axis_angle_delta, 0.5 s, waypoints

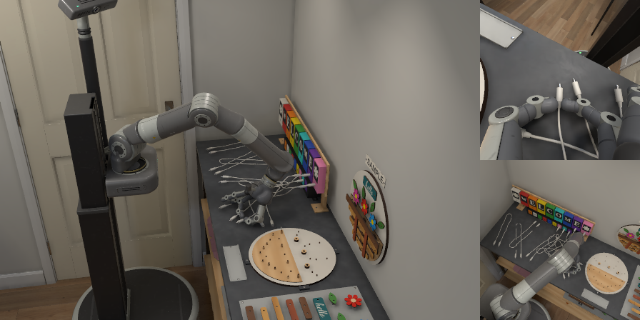R 491 -187 859, -58 -17 -79, -42 90 11, 4, tips 0 -16 158, 30 120 161, 0 12 161, -30 124 158. Base. Camera 215 -1890 2144, 13 85 -50, 99 -16 -1

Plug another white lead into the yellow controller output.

position: -0.1 -0.1 1.6; rotation: -0.97 0.20 0.13 0.2; gripper: 0.0; thumb: 0.0 2.2 -1.4; index: 0.0 -1.5 1.0; middle: 0.0 -3.1 -2.3; ring: 0.0 -1.3 1.0
